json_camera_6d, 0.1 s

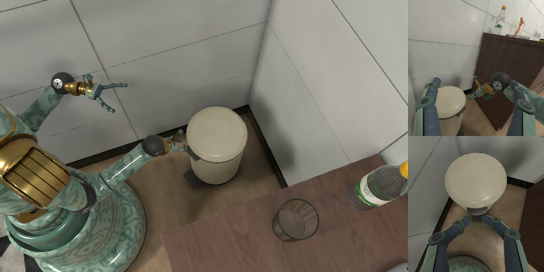R -77 27 1115, 43 -2 90, 67 67 -31, 13, tips 0 -12 96, 0 12 97. L -253 -114 947, 97 25 -4, -23 82 -52, 83, tips 0 50 96, 0 -49 97. Camera 1545, -1 -41 -91
{"right": {"position": [-0.077, 0.027, 1.115], "rotation": [0.602, -0.739, -0.303, 0.670, 0.674, -0.311], "gripper": 0.013, "thumb": [0.000, -0.012, 0.096], "index": [0.000, 0.012, 0.097]}, "left": {"position": [-0.253, -0.114, 0.947], "rotation": [0.097, -0.512, -0.853, -0.233, 0.822, -0.520], "gripper": 0.083, "thumb": [0.000, 0.050, 0.096], "index": [0.000, -0.049, 0.097]}}

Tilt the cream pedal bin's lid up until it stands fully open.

{"right": {"position": [-0.076, 0.035, 1.133], "rotation": [0.602, -0.739, -0.304, 0.670, 0.674, -0.311], "gripper": 0.014, "thumb": [0.000, -0.013, 0.096], "index": [0.000, 0.012, 0.097]}, "left": {"position": [-0.253, -0.106, 0.965], "rotation": [0.093, -0.507, -0.857, -0.233, 0.825, -0.514], "gripper": 0.083, "thumb": [0.000, 0.050, 0.096], "index": [0.000, -0.049, 0.097]}}
